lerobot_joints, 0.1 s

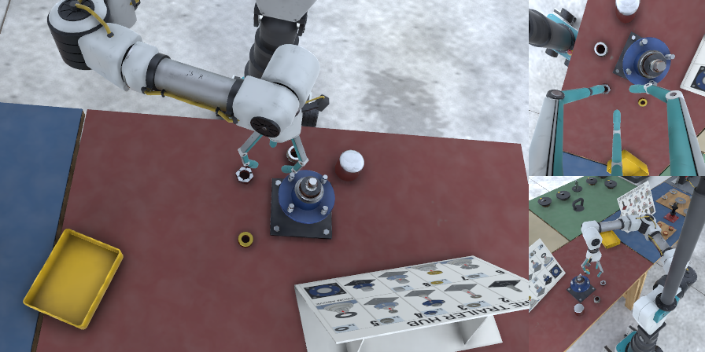R joints 102 19 -83 96 -83 98 -106, 461 49 160, 0 0 -100, 100 7 0, 56, tips 0 -34 199, 30 17 199, -30 18 199. Torso joints 284. Base. Camera 942 42 1116, -42 0 -91, -19 98 9
{"j1.pos": 101.8, "j2.pos": 19.2, "j3.pos": -83.2, "j4.pos": 96.4, "j5.pos": -82.9, "j6.pos": 98.4, "j7.pos": -105.8, "grip.pos": 32, "thumb_x.pos": 0.0, "thumb_y.pos": -34.3, "thumb_z.pos": 199.0, "index_x.pos": 29.6, "index_y.pos": 17.2, "index_z.pos": 199.1, "middle_x.pos": -30.3, "middle_y.pos": 17.6, "middle_z.pos": 198.9, "t1.pos": 284.1, "forward.pos": 0.0, "left.pos": 0.0, "turn_left.pos": 0.0}

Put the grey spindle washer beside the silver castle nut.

{"j1.pos": 105.1, "j2.pos": 10.5, "j3.pos": -82.0, "j4.pos": 85.3, "j5.pos": -81.3, "j6.pos": 100.6, "j7.pos": -107.7, "grip.pos": 32, "thumb_x.pos": 0.0, "thumb_y.pos": -34.4, "thumb_z.pos": 198.9, "index_x.pos": 29.8, "index_y.pos": 17.4, "index_z.pos": 199.1, "middle_x.pos": -30.6, "middle_y.pos": 17.7, "middle_z.pos": 199.0, "t1.pos": 284.0, "forward.pos": -0.1, "left.pos": -0.1, "turn_left.pos": 0.0}
